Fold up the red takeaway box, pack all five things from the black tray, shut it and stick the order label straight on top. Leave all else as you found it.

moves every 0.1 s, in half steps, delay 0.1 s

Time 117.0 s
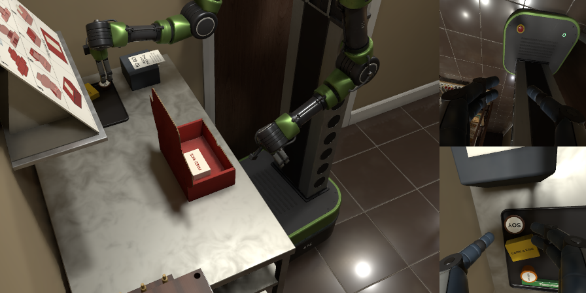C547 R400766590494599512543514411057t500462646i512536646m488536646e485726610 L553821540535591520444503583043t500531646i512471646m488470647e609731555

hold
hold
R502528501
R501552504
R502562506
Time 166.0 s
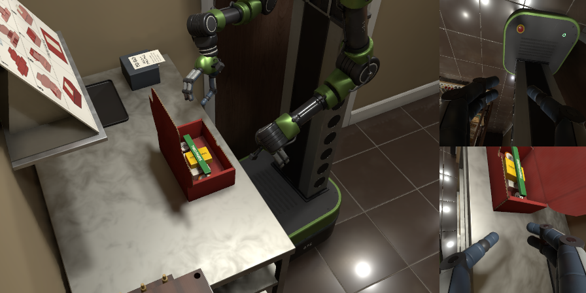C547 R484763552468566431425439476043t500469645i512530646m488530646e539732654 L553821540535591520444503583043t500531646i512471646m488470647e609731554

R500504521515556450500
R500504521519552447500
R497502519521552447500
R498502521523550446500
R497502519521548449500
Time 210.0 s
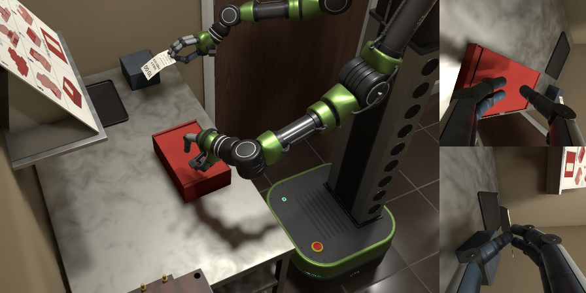C547 R465747587411510456491400496000t500492645i512505646m488504646e594699604 L484750479452577541443437552020t500519645i512482647m488482647e593691487

R544498380
R544498380
R544496380500496500500
R546498380
R544498380
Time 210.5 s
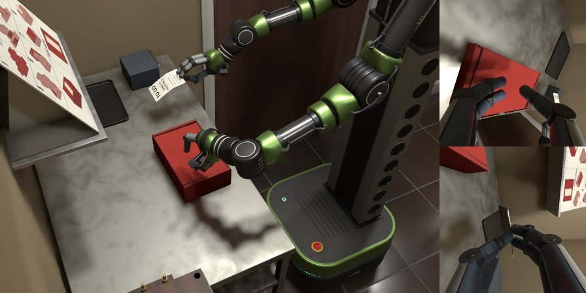C547 R474747561411510455491400495000t500492645i512505646m488504646e600698612 L484750479452577541443437552020t500519645i512482647m488482647e593691487

R544498380
R544496380
R544498380500496500500
R544496380
R542498381
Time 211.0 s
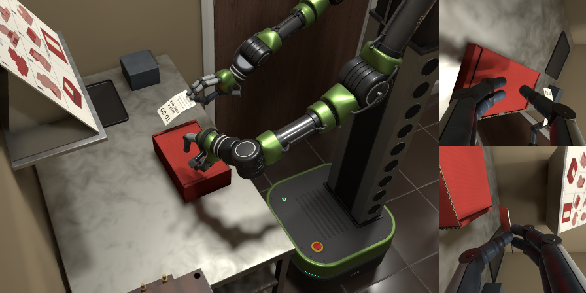C547 R483747534412510454492400495000t500492645i512505646m488504646e592699616 L484750479452577541443437552020t500519645i512482647m488482647e593691487

R542498383499498498500
R541500385
R537508401501498496500
R530518421504496493500
R520532451507498488500
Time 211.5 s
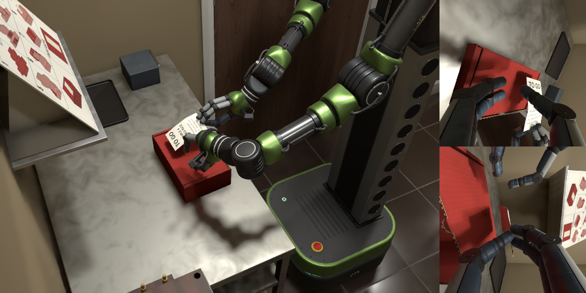C547 R492748509412511453490401495000t500492645i512505646m488504646e582700608 L484750479452577541443437552020t500519645i512482647m488482647e593691487

R510540476510498483500
R500538494515500471500
R496534499522500459500 L498500509
R493522496529500446500 L481512538
R490516494533500437500 L465524570
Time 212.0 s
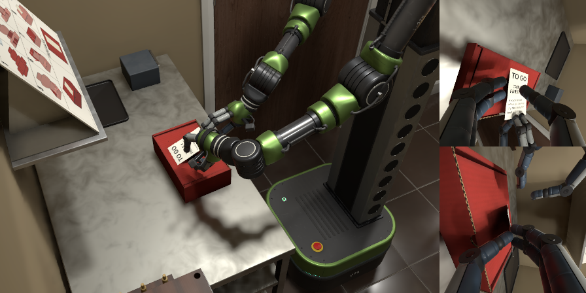C547 R493756505417533455471406484000t500492645i512505646m488504646e577700600 L483751480452577541443437552020t500519645i512482647m488482647e593691487

R490508492535498432500 L460536581
R488504493534498435500 L465540570
R493498496525500454500 L479540543
L493538521500500500500
L502532506
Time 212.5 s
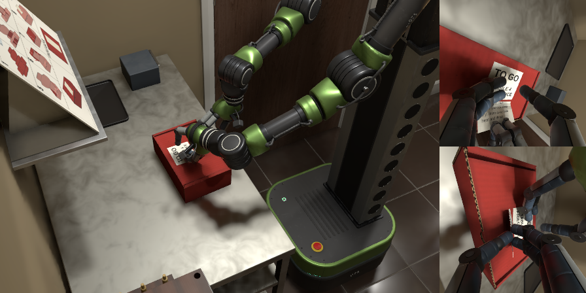C547 R491759503441573467436432465000t500492645i512505646m488504646e565697585 L476759493452578541443437552020t500519645i512482647m488482647e586689489

L505524503
R501496502 L504514501
R498494501t500507496i500495498m500494497 Lm500497501
R496492499t500503499i500498499m500498499 Li500495501m500495501
R496492499t500499500i500501500m500501500 Li500494502m500494502
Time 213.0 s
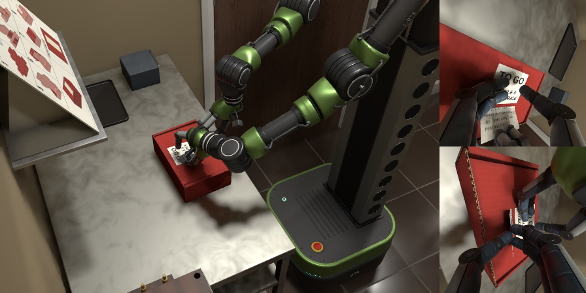C547 R491759503441574468435433464000t500491645i512505646m488504646e564696584 L476762493452578541443437553016t500519645i512486645m488486645e583686488

R496492499t500498500i500502500m500502500 Li500493502m500493502
R496492499500502500500t500500499i500501500m500501500 Li500492502m500492502
Rt500499500i500502500m500502500 Li500491503m500491503
Rt500495499i500507500m500509500 Li500490503m500491503
Rt500492500i500509500m500510500 Li500489503m500490503
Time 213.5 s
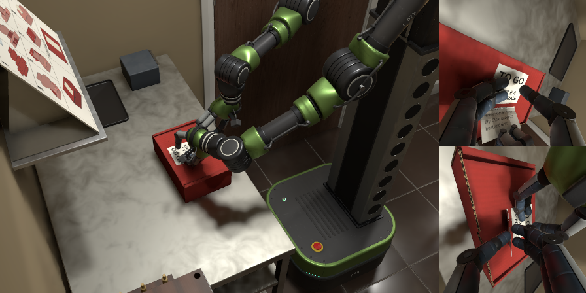C547 R490758503441575469434433465001t500488645i512507646m488506646e563696583 L476762493452578541443437553016t500519645i512486645m488486645e583686488

Rt500492499 Li500489503m500489503
Rt500494500 Li500488503
R501500502i500502501 Lm500488503
R503502503502500493500 Li500487504
R505506505507500488500 Li500487504m500487503
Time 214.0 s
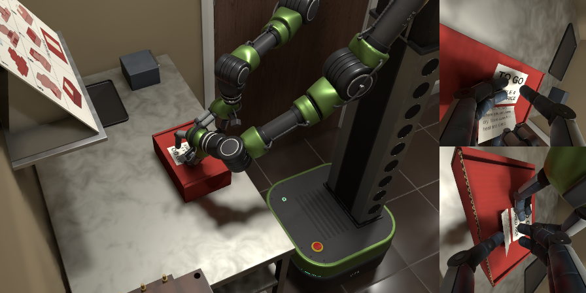C547 R490758503441575469434433465020t500478645i512516646m488516647e563696583 L476762493452578541443437553017t500519645i512485645m488485646e582686488

R508506506508500485500t500501500 Li500486504
R512506507507500488500
R515504508504500491500t500502500 Li500485504m500486504
R517502510t500503500
Rt500504500 Li500485504m500486504
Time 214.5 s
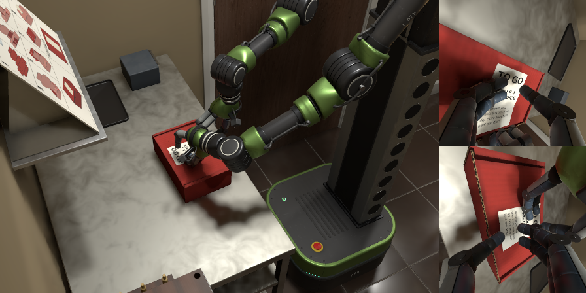C547 R493759504448581472429441462019t500480645i512516647m488516647e561695581 L476761493452577541443437552018t500519645i512484646m488484646e583687488

Li500485504m500486503
Li500484504
Lm500485503
hold
hold
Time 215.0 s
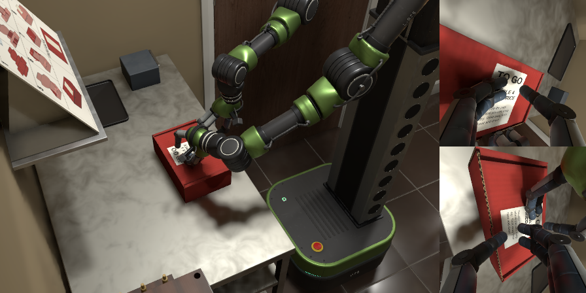C547 R494759505448581472428441462016t500483645i512516647m488516647e562695582 L476761493452577541443437552019t500519645i512483646m488483646e582686488

Li500483503
R500500500 Li500483503
Lm500485503
Li500483504
Lm500485504
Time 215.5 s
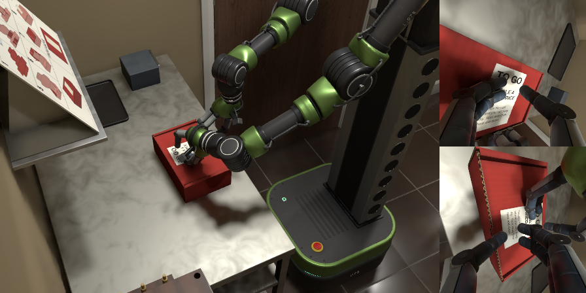C547 R494759505448581472428441462016t500483645i512516647m488516647e562695582 L476761493452577541443437553019t500519645i512483646m488483646e582686488

hold
Li500483504
hold
R493496498498500507500 L504508501i500483504m500485503
R484488494491500519500 L504498501
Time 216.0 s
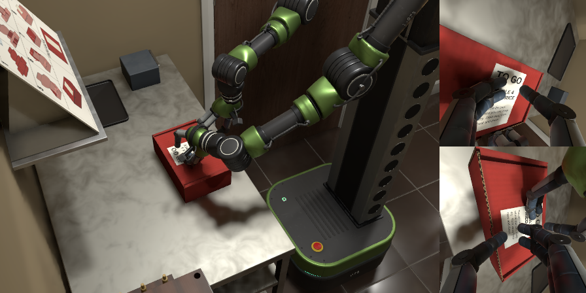C547 R494759505448581472429441462016t500483645i512516647m488516647e562695582 L476761493452577541443437553020t500519645i512482647m488482647e582686488

R474486488484500531500 L499490498m500485503
R467494486481500536500 L492488494
R471506485483500529500 L487494491i500488502m500490502
R483520490490500517500 L487506491i500492501m500494501
R493526496 L490518494i500496500m500499500
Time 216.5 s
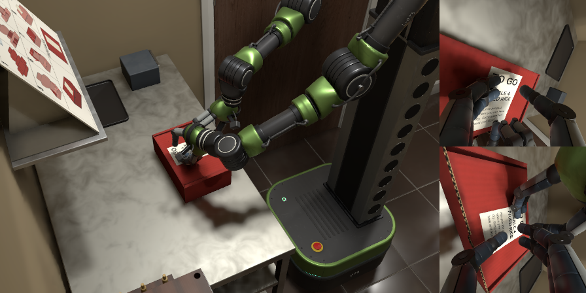C547 R487758502433565464442424470016t500483645i512516647m488516647e565697585 L474759493452577541443437552029t500519645i512473649m488472649e582686488

R502526501501500502500 L495526497i500497500m500501500
R508520506 L500526500i500497500m500501500
R515512510 Li500496501m500499501
R518496512 L501504504
R513472509t500495502 L499480504i500492503
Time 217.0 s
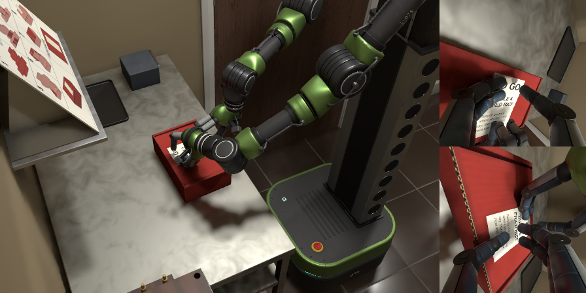C547 R489762502432564464444423470012t500487644i512516647m488516647e566697585 L473761491452578541443437553019t500519645i512482645m488483646e577682486

R505448511t500486502i500508500m500508500 L505456503500502500500t500509500i500481502m500483501
R502430516t500485500i500513500m500513500 L516436498t500511500i500480501m500483500
R506424538t500489500 L536424486i500493499m500493499
R511424563500500500500 L561422473i500503499m500501499
R513430586 L581428461i500507499m500504499
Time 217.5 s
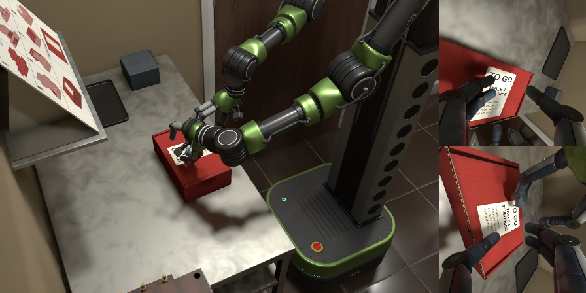C547 R489750507432564464443423470039t500471646i512527647m488527647e569698590 L475751490453578541443437553046t500529645i512465648m488467647e586689489

R512438598 L590436457
R516448603 L596446457
R521458608 L601456460m500501500
R526464611 L606464463
R529468612 L608468464
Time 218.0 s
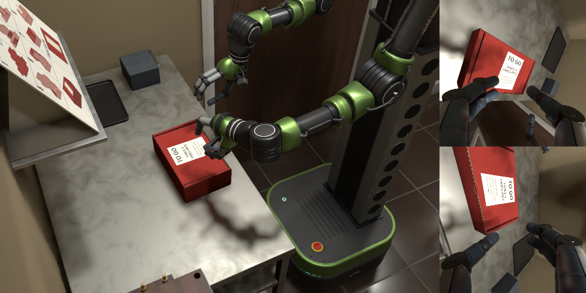C547 R493738528433564463443424470042t500470646i512529647m488529647e579700604 L496738481452578541443437553042t500530645i512471647m488471647e605696493

R525474591 L590474471
R517484553 L555484483
R508494521
hold
hold
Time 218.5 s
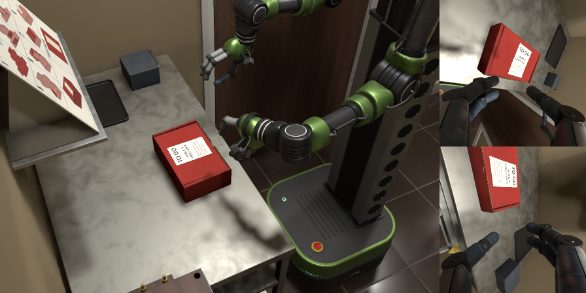C547 R497734542433564464443423470042t500470646i512529647m488529647e589700613 L510734476452578541443437553042t500530645i512471647m488471647e615699496

hold
hold
hold
hold
hold
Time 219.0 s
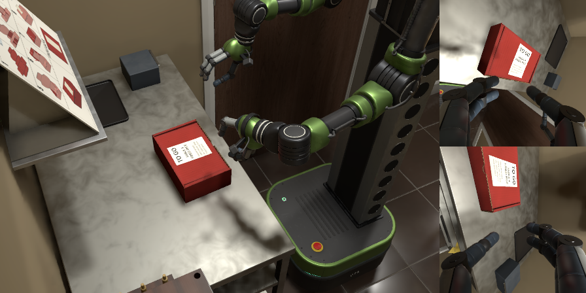C547 R497734542432564464443423470042t500470646i512529647m488529647e589700613 L509734476452578541443437553042t500530645i512471647m488471647e615699496

hold
hold
hold
hold
hold
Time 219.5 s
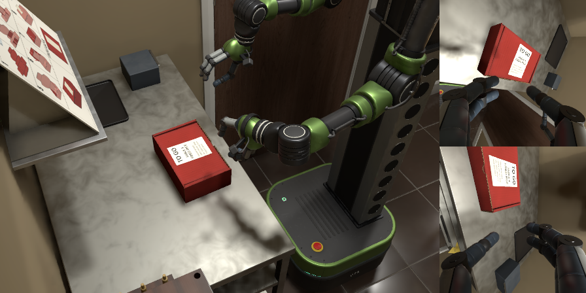C547 R497734542432564464443423470042t500470646i512529647m488529647e589700613 L509734476452578541443437553042t500530645i512471647m488471647e615699496

hold
hold
hold
hold
hold
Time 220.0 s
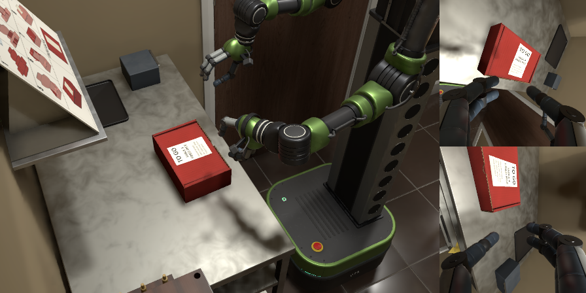C547 R497734542432564464443423470042t500470646i512529647m488529647e589700613 L509734476452578541443437553042t500530645i512471647m488471647e615699496

done
